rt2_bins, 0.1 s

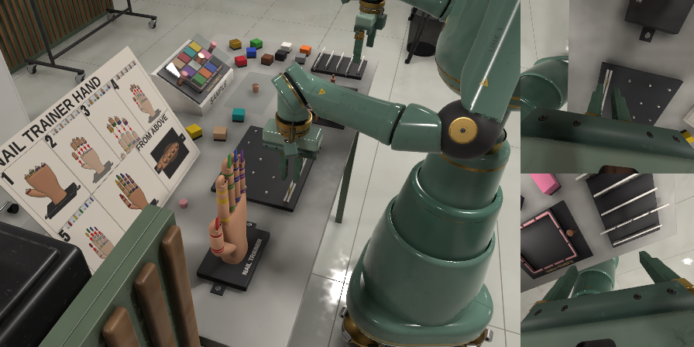R 366 -189 107, 0 0 -100, 0 -100 0, 110. L 322 385 77, -1 0 -100, 99 16 -1, 16. Base. Camera 46 1017 693, 36 -65 -67, -87 -49 1

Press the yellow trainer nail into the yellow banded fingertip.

0 128 128 128 128 128 128 0 128 128 128 128 128 128 219 128 128 128
